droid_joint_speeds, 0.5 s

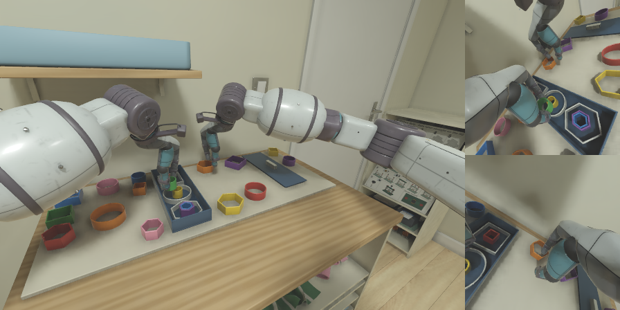R joints 126 30 -80 88 60 -80 57, 901 -54 966, -1 -1 -100, 100 1 -1, 21, tips 21 29 153, 23 87 155, 9 54 92. L joints 121 45 -72 104 72 -73 29, 806 115 972, -1 1 -100, -88 48 1, 20, tips 21 -30 153, 23 -84 155, 9 -55 79. Torso joints 291. Base. Camera 253 195 1288, 81 -42 -40, -45 -89 4

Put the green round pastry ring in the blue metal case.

[0.00, 0.00, 0.00, 0.00, 0.00, 0.00, 0.00, 0.82, 0.000, 0.000, 0.000, 0.000, 0.000, 0.000, 0.000, 0.000, 0.000, 0.00, -0.08, -0.05, -0.06, -0.05, 0.02, 0.05, 0.96, 0.000, 0.000, 0.000, 0.000, 0.000, 0.000, 0.000, 0.000, 0.000, 0.001, 0.000, 0.000, 0.000]
